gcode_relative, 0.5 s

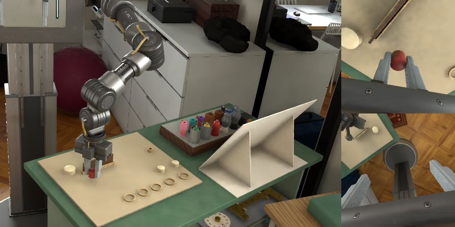R 383 -53 508, 0 0 -100, 0 -100 0, 110. L 532 142 48, 0 1 -100, 64 77 1, 26. Base. Camera 1734 -133 925, -82 36 -46, 34 93 12

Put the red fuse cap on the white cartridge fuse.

T2 G91 G1 X-0.7 Y0.3 Z19.0 A0.0 B0.0 C0.0 S0.0
